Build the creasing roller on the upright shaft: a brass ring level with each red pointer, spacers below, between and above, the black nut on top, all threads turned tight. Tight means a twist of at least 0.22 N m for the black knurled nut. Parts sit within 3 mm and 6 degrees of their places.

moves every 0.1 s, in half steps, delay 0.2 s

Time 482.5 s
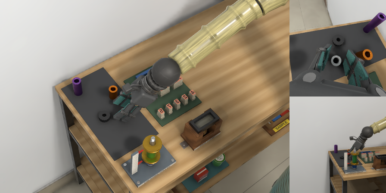C554 R494790443444583497495500600048e629690486

R501502496500500500460
R502502494500500500466
R502500494
R502490494500498500500
R503476490
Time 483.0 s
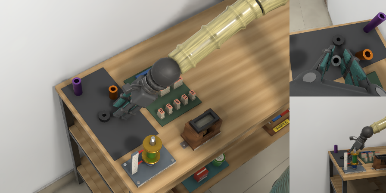C554 R494790443444583497494500600029e629690486

R508454480502496501500
R514436467502492499500
R522430450501488498500
R526428441500484500500
R531430434500478500500
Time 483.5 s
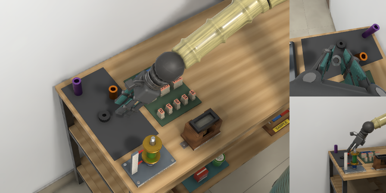C554 R497774435444583493487500599029e632681484

R532432428501474498500
R532436424501474498500e507520511
R532438422498474499500e505524512
R532440422498476499500e501520511
R533444420500480500500
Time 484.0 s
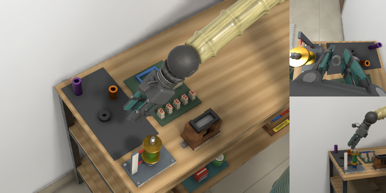C554 R506756416447583480464500593029e639673482

R533460420500484500500
R531476426500486500500
R523490444498490499500
R515500465
R506502481501498498500
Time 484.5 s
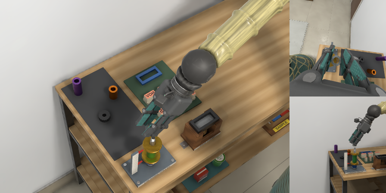C554 R514748399450583474453500588029e639668479

hold
hold
hold
R501510496499500502500
R499520496
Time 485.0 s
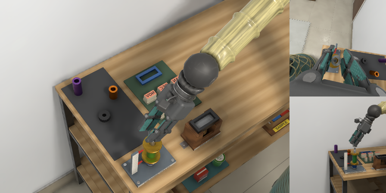C554 R515748398451583473452500588029e638667479

R499528498
R499530496
R500530494
R502530494
R501526496
